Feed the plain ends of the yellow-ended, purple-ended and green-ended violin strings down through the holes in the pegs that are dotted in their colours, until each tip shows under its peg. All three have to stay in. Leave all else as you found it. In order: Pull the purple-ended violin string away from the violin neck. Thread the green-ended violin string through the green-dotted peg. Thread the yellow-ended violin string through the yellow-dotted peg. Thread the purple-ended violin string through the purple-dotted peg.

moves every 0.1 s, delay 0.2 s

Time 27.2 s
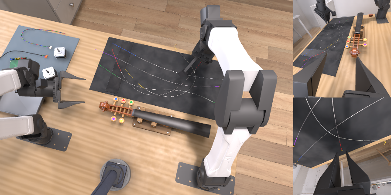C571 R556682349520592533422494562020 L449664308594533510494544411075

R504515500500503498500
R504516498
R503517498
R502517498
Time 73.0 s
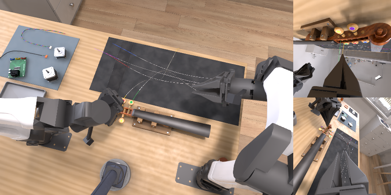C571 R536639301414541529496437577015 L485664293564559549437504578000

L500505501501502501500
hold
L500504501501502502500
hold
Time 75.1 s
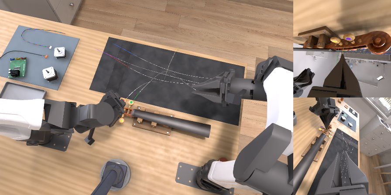C571 R536639301414541529496437577015 L485670293563560549439500579000

hold
hold
hold
L499505500500501502514
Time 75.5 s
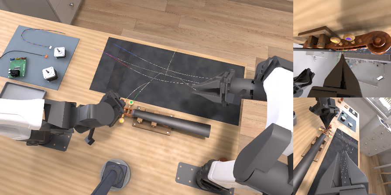C571 R536639301414541529496437577015 L485670293563560549439500579000

hold
hold
L499504500500500501500
L497500498
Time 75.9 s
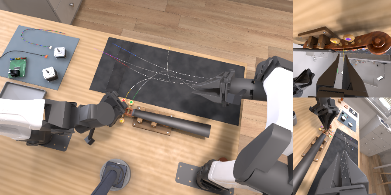C571 R536639301414541529496437577015 L485670293563561549439500579014

L491491494
L486481491
L486470489
L490469491
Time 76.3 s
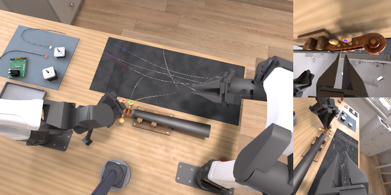C571 R536639301414541529496437577015 L482670291561563548439498579014

L494479494
hold
L500494500
hold
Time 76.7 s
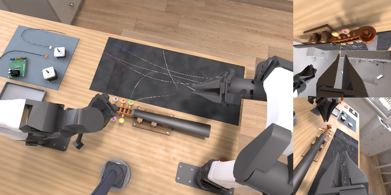C571 R536639301414541529496437577015 L478662288562562548439499580014

hold
hold
hold
hold
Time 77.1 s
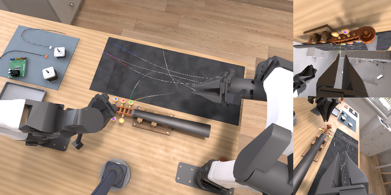C571 R536639301414541529496437577015 L478662288562562548439499580014

hold
hold
hold
hold
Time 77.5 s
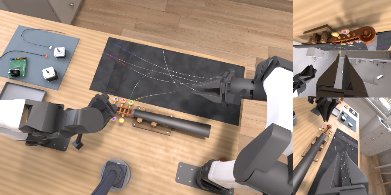C571 R536639301414541529496437577015 L478662288562562548439499580014

hold
hold
hold
hold
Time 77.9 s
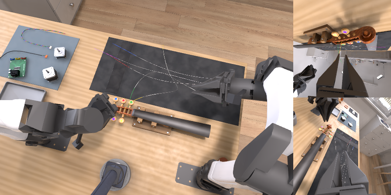C571 R536639301414541529496437577015 L478662288562562548439499580014

hold
L497494509502501504500
L492494519505502510500
L488495527508503516500
L485498532510504521500
L483500537510505525500
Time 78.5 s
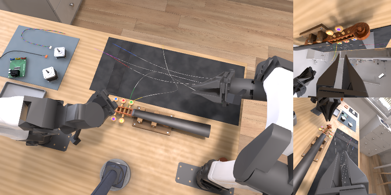C571 R536639301414541529496437577015 L476661293557565550441490580014

L483500541509507527500
L483500543507508528500
L482501543505508529500
L483503543503508530500
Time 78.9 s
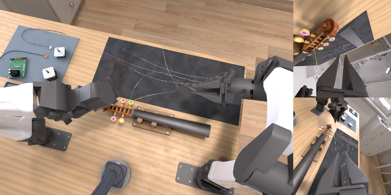C571 R536639301414541529496437577015 L469662308538574556455462581014

L485506543501509530500
L486510542498510530500
L486513541496510530500
L487517540493510529500
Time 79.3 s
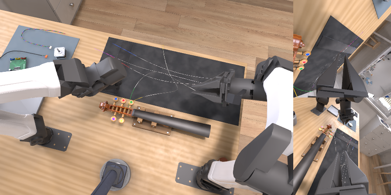C571 R536639301414541529496437577015 L463664325514582556484446583014

L489521542491511529500
L490523542489511528500
L491523542487511527500
L492520540486510525500
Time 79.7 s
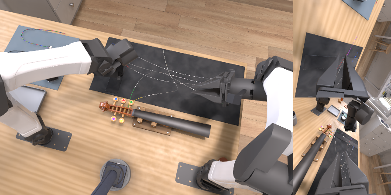C571 R536639301414541529496437577015 L459671340489587548516454587014

L493516538484510523500
L494515533485509520500
L495515527487507516500
L496515520489505512500
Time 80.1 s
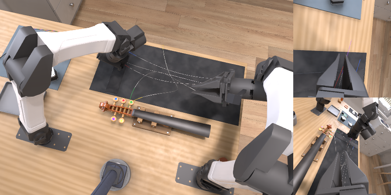C571 R536639301414541529496437577015 L457678355468589534539480590014

L496513516492504509500
L497509510495502506500
hold
hold
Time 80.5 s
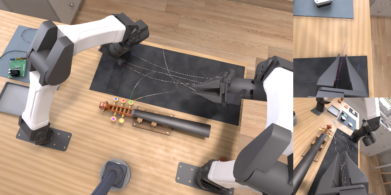C571 R536639301414541529496437577015 L456683362459588525547496588014

hold
L496504504500501502500
L493507506500502502500
L492510506
L492510503
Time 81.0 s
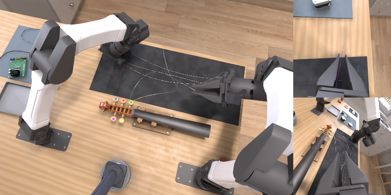C571 R536639301414541529496437577015 L456684363458587525547497588014

L494509503500501503500
L495511502
L495512501
L496513501
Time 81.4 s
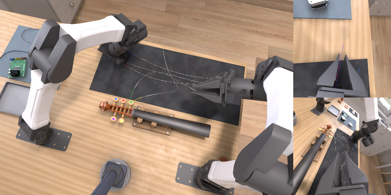C571 R536639301414541529496437577015 L454686364458587526548497587014

L497514501
L497514501
L496514501
L496513500
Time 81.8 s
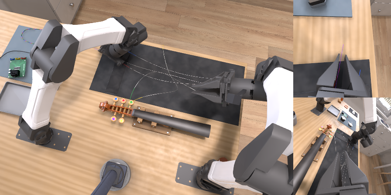C571 R536639301414541529496437577015 L455689364458587526548497587014

L496513500
hold
hold
L495513500499500501486
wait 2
L495513500498500502500
hold
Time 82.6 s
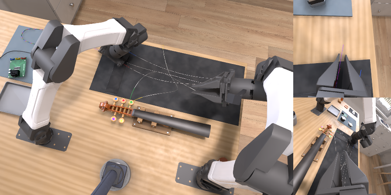C571 R536639301414541529496437577015 L455690365458587527549496587014

hold
L497513501
hold
hold
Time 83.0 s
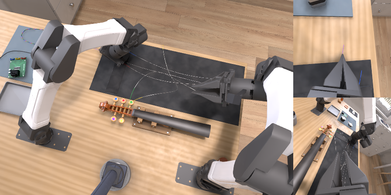C571 R536639301414541529496437577015 L454690364457586527549497587000

L498502498499498497500
L500490495500495493500
L501479493500492488500
L502470492501492488500
L501473495502494491500
hold
